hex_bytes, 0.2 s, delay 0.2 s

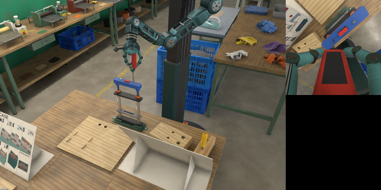R -74 678 1241, 1 100 1, 18 -1 98, 41, tips 0 -29 152, 26 15 152, -24 14 151. Base. Camera 1166, -1 59 81, 100 2 0

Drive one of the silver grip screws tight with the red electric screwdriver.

7F88087D9800800800D22800800800800800800800800800800800800
